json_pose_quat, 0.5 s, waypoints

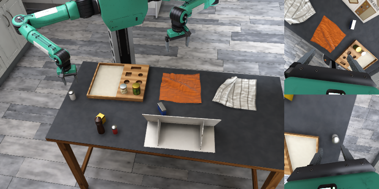R 419 -471 149, 0 0 -100, -17 -99 0, 61. L 601 166 355, 0 0 -100, 0 -100 0, 110. Base. Camera 1762 -395 1363, -65 18 -74, 33 94 -6
{"right": {"position": [0.419, -0.471, 0.149], "rotation": [0.001, 0.996, -0.086, -0.001], "gripper": 0.061}, "left": {"position": [0.601, 0.166, 0.355], "rotation": [0.001, -1.000, 0.000, 0.001], "gripper": 0.110}, "base": [0.000, 0.000, 0.000]}

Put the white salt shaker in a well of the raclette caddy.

{"right": {"position": [0.416, -0.493, 0.107], "rotation": [0.003, 0.996, -0.086, -0.001]}, "left": {"position": [0.602, 0.166, 0.355]}}
